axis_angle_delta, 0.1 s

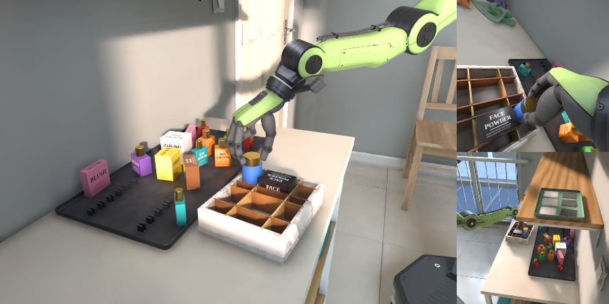R 732 -322 888, 3 2 -100, 92 -39 1, 31, tips 15 23 124, 24 69 126, 7 69 125, -10 43 56. Base. Camera 1137 182 1189, -51 -75 -41, -82 57 -1

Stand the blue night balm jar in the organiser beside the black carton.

position: 0.0 0.0 -0.5; rotation: 0.87 -0.10 0.49 0.1; gripper: 1.6; thumb: 0.1 1.1 -0.2; index: -0.1 -0.7 -0.1; middle: 0.0 -0.5 -0.1; ring: 0.0 0.0 0.0
base: 0.0 0.0 0.0
